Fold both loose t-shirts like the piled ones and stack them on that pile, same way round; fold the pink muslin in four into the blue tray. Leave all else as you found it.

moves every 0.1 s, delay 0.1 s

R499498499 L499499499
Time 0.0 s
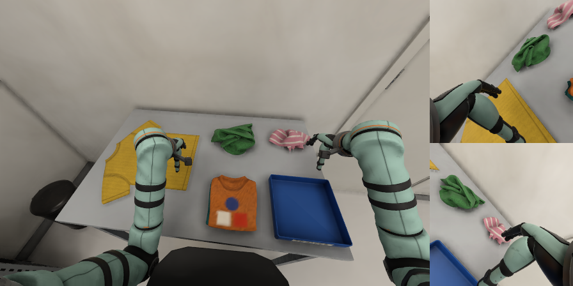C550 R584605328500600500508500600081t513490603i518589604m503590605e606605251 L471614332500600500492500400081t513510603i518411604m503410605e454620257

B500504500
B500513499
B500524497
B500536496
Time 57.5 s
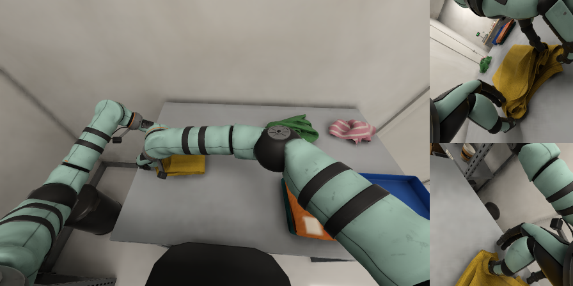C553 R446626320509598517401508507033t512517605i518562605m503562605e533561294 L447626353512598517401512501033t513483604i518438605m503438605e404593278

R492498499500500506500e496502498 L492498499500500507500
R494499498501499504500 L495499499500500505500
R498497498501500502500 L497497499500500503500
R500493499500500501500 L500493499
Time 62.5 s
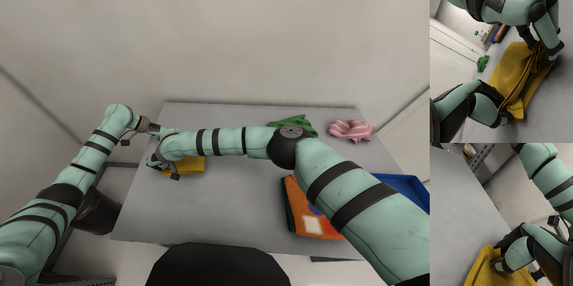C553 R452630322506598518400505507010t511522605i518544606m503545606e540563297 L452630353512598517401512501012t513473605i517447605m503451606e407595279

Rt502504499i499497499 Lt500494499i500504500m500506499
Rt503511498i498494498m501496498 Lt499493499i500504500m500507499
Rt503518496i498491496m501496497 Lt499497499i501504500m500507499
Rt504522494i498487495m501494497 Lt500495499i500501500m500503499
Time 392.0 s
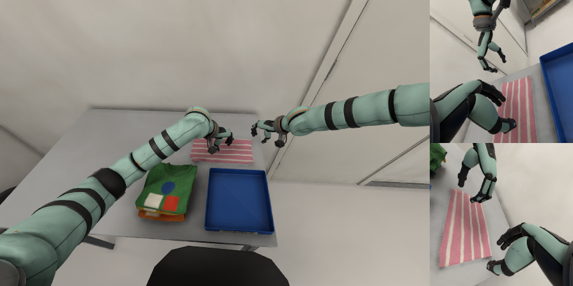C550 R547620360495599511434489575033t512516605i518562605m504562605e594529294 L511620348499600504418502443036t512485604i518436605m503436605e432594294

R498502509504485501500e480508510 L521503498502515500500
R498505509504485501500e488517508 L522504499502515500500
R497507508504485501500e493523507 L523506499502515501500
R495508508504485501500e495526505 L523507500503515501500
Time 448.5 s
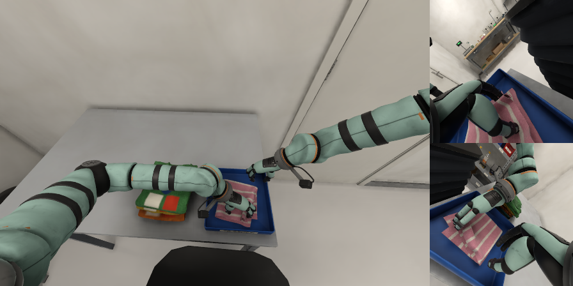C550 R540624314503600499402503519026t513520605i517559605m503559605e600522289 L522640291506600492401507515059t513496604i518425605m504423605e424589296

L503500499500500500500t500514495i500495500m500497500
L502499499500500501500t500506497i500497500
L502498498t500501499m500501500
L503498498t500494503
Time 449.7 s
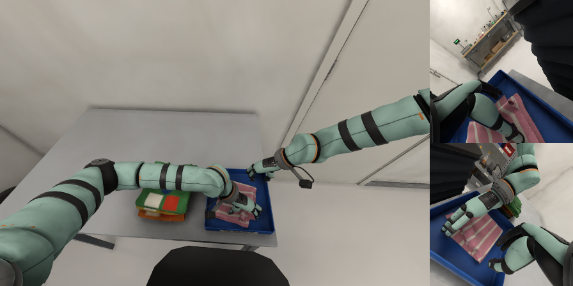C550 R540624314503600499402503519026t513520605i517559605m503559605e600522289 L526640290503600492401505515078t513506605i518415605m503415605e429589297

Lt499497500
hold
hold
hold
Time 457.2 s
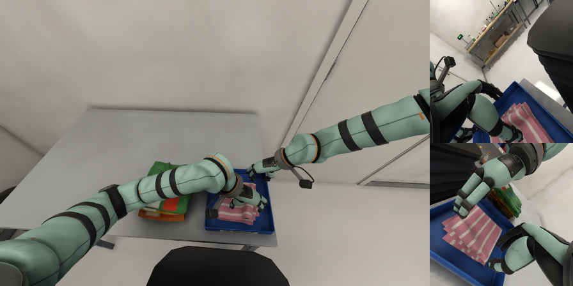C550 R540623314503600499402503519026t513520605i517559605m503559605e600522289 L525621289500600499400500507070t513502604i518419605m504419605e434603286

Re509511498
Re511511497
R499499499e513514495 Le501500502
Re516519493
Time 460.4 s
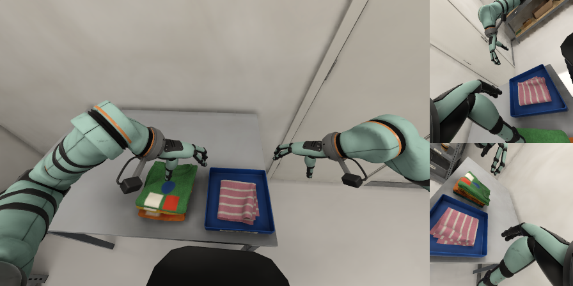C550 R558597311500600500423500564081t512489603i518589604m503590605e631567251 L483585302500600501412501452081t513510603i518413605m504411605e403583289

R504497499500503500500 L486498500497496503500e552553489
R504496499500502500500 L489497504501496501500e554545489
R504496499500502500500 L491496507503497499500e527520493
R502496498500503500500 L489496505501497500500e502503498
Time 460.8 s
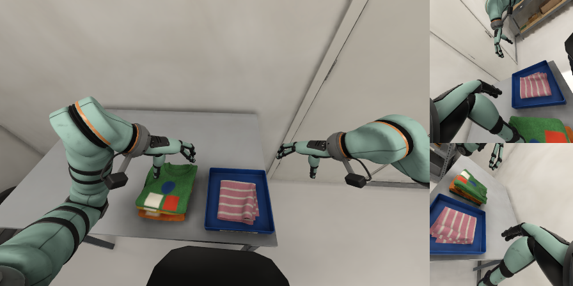C550 R560596311500600500426500568081t512489603i518589604m503590605e632566249 L476584303501600500415500447081t513510603i518413605m504411605e419601283

R502496498500503500500 L485497503500496501500e492498498
R505495498500505499500e501501496 L477497504500494501500e479494495
R508494498500507499500e500505494 L468497505499491501500e448479489
R509493498500508500500e500508493 L463496506499489501500e416454477
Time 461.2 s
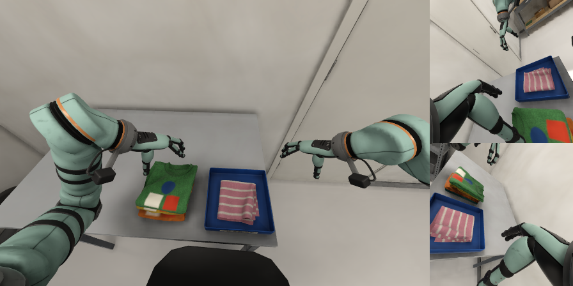C550 R562595311500600500431500572081t512489603i518589604m503590605e632565247 L468583305500600499420499440081t513510603i518413605m504411605e415601281

R510493498500509500500e500508493 L461495507501488500500e421450466
R511493497500510500500e499509493 L459495507502487499500e453473464
R512494497500510500500e499510494 L458495507501487499500e477495468
R513494498500510499500e499508495 L458496508500487500500e486501472
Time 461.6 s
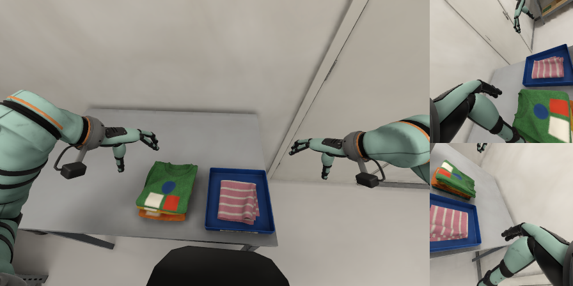C550 R567592310499600500442500581081t512489603i518589604m503590605e633569244 L451581309500600500432500426081t513510603i518414605m504411605e386584269

R512495498500510499500e498509495 L458497508500487500500e490502474
R510495498500509500500e497512496 L460498507500488501500e492502477
R509496498500508500500e496512497 L463499505500489501500e495502482
R507497498500507499500e497510499 L470499504500491501500e497502487
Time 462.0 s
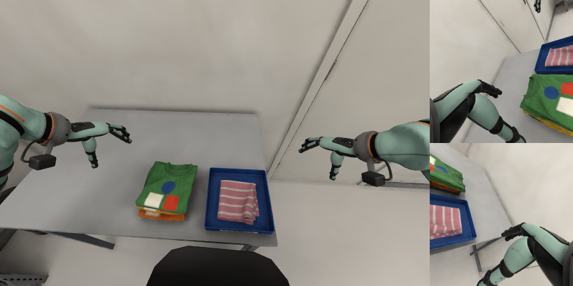C550 R572591310499600500454500589081t512489603i518589604m503590605e632574241 L433580312500600500447500415081t513510603i518414605m504411605e381585257

R505498498500505499500e498506500 L478499503500493501500e498502492
R504498498500503500500e499503499 L487499501e499501495
Re499501500 L495499500500498500500e500500498
hold
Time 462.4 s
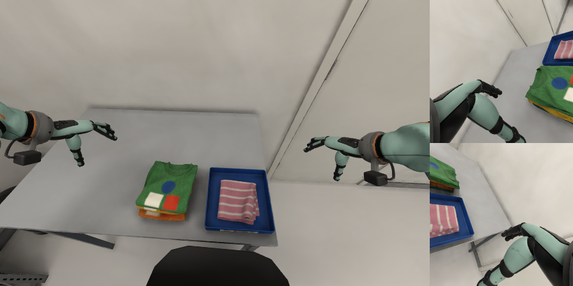C550 R575590309499600500461500592081t512489603i518589604m503590605e631577240 L425580314500600500454500411081t513510603i518414605m504411605e380586252

hold
hold
hold
hold
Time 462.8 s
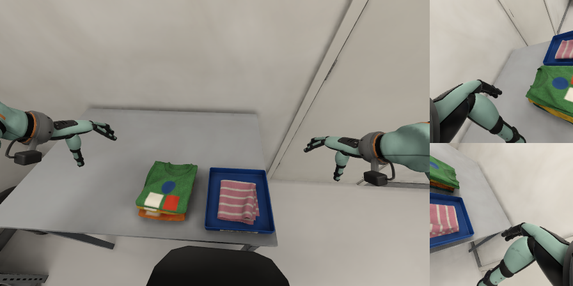C550 R575590309500600500460500592081t512489603i518589604m503590605e631577240 L425580314500600500455500411081t513510603i518414605m504411605e380586252

hold
hold
hold
hold
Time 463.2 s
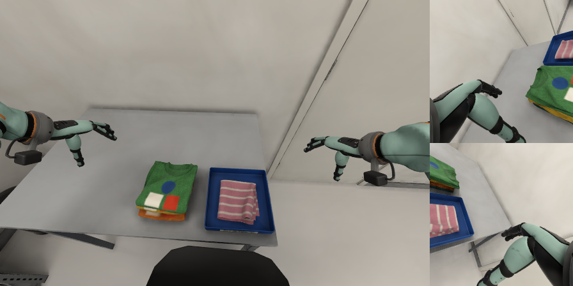C550 R575590309500600500460500592081t512489603i518589604m503590605e631577240 L425580314500600500455500411081t513510603i518414605m504411605e380586252

done
